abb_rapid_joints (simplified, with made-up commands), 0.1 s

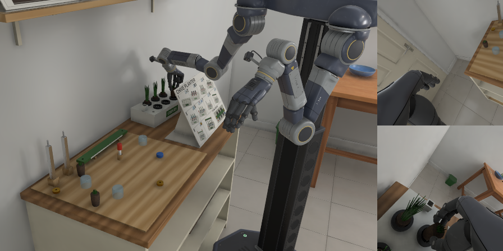R joints 89 40 -25 49 -22 -84 88, 83 -732 144, 0 0 -100, -91 -42 0, 24, tips 15 25 124, 24 64 125, 6 66 125, -10 42 59, -22 41 53. L joints -13 26 1 126 -8 -115 5, 428 145 384, 0 0 -100, -100 0 0, 96, tips 15 12 123, 21 -106 124, 4 -106 125, -13 -107 122, -28 -104 102. Torso joints 835. Base. Camera 1129 804 835, -54 -71 -45, -81 58 5
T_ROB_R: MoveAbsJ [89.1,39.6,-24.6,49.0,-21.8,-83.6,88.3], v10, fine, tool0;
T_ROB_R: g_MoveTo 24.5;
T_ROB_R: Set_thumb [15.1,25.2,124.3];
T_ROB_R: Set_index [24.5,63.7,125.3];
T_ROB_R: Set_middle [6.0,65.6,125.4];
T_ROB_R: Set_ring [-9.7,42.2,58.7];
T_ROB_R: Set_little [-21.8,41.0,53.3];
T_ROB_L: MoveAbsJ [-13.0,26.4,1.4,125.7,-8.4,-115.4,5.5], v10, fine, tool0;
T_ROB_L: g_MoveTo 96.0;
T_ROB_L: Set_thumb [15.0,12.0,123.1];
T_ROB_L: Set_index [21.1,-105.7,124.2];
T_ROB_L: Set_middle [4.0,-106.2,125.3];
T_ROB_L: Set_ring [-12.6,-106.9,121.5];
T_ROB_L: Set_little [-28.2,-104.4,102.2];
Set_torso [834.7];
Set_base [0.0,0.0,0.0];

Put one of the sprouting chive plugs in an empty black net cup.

T_ROB_R: MoveAbsJ [89.4,39.7,-26.6,45.2,-20.8,-80.5,90.8], v200, fine, tool0;
T_ROB_R: g_MoveTo 9.2;
T_ROB_R: Set_thumb [15.2,32.3,122.8];
T_ROB_R: Set_index [23.9,60.7,124.5];
T_ROB_R: Set_middle [6.0,61.3,123.5];
T_ROB_R: Set_little [-21.5,41.0,53.3];
T_ROB_L: MoveAbsJ [-13.0,26.4,1.4,125.7,-8.3,-115.4,5.5], v10, fine, tool0;
Set_base [-0.1,-0.1,0.0];
